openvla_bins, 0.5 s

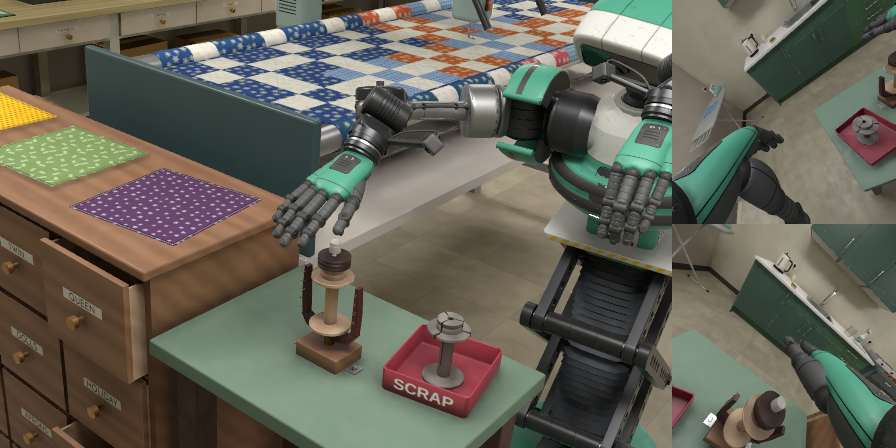R -4 29 1275, -17 94 30, -58 15 -80, 30, tips 56 104 74, 27 144 97, 4 154 102, -17 144 98, -40 123 85. L 392 -9 1176, -6 90 43, 55 -33 76, 96, tips 15 12 123, 21 -106 124, 4 -106 125, -13 -107 122, -28 -104 102. Base. Camera 780, 6 -90 -43

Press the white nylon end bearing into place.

119 157 128 87 112 156 79 128 128 128 128 128 128 128 128 128 128 128 128 128 128 128 128 128 128 128 128 128 255 128 128 128 128 128 128 128 128 128 128 128 128 128 128 128 128 128 128
